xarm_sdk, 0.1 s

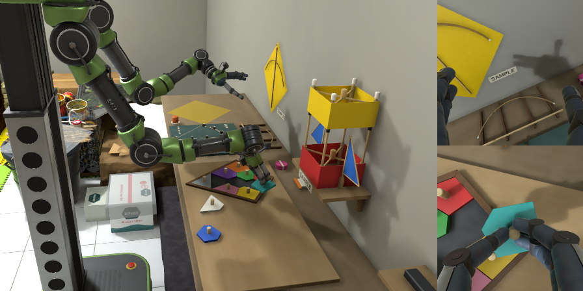R 672 -139 93, 43 5 -90, 30 -95 9, 3, tips 0 -8 145, 12 12 146, -12 12 146. L 708 376 283, 92 -17 -35, -30 -88 -36, 126, tips 0 75 145, 12 -74 147, -12 -74 147. Base. Camera 264 -1363 866, 17 88 -45, 98 -18 3
right.set_servo_cartesian([671.9, -139.0, 93.4, 174.1, -24.8, 20.3])
right.set_gripper_position(22)
right.move_thumb(0.0, -8.4, 144.8)
right.move_index(11.5, 11.6, 146.0)
right.move_middle(-11.5, 12.1, 146.0)
left.set_servo_cartesian([708.0, 375.8, 283.3, -133.8, -60.1, -60.6])
left.set_gripper_position(850)
left.move_thumb(0.0, 75.2, 145.4)
left.move_index(11.5, -74.1, 146.5)
left.move_middle(-11.5, -74.1, 146.5)
base.move(0.0, 0.0, 0.0)

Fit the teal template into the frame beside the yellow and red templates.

right.set_servo_cartesian([665.6, -84.5, 91.5, 173.4, -24.6, 40.1])
right.set_gripper_position(0)
right.move_thumb(0.0, -1.7, 141.9)
right.move_index(11.5, 5.3, 143.4)
right.move_middle(-11.5, 6.6, 144.2)
left.set_servo_cartesian([708.0, 375.7, 283.2, -133.8, -60.1, -60.6])
base.move(-0.2, -0.1, 0.0)
